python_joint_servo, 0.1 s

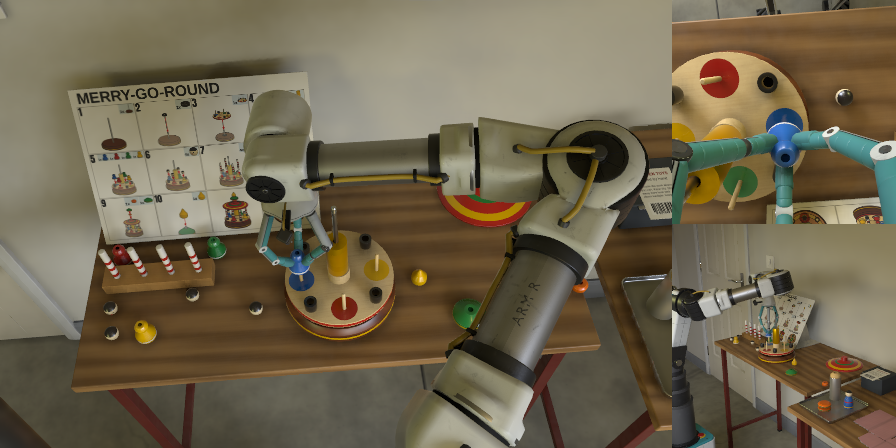R joints 120 47 -107 124 104 -81 24, 508 -151 134, -2 1 -100, 65 76 0, 14, tips 0 -12 199, 12 7 199, -11 7 199. Torso joints 263. Base. Camera -40 -152 979, 58 -7 -81, -18 -98 -4
arm.servo_j([2.089, 0.820, -1.869, 2.172, 1.817, -1.419, 0.426])
arm.gripper.move(0.014)
arm.move_thumb(0.000, -0.012, 0.199)
arm.move_index(0.012, 0.007, 0.199)
arm.move_middle(-0.011, 0.007, 0.199)
torso.move(0.263)
base.move(0.000, 0.000, 0.000)

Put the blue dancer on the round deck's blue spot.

arm.servo_j([2.076, 0.821, -1.877, 2.178, 1.798, -1.407, 0.432])
arm.gripper.move(0.000)
arm.move_thumb(0.000, -0.003, 0.196)
arm.move_index(-0.003, -0.001, 0.193)
arm.move_middle(0.003, -0.001, 0.193)
